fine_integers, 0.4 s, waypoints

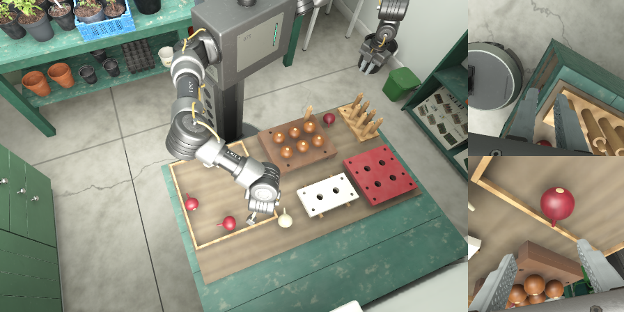R 534 -303 133, -32 39 -86, -78 -63 0, 68. L 392 404 169, 0 0 -100, 100 -1 0, 19. Base. Camera 764 -611 1068, -38 29 -88, 62 79 0
53370,-30340,13333,-25569,12246,6926,6849,39199,40359,16857,-22268,-22117,27,1949,0,0,0

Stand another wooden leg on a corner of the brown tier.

53295,-30389,13394,-25562,12237,6919,6849,39237,40313,16859,-22266,-22116,18,1949,0,1,-2092
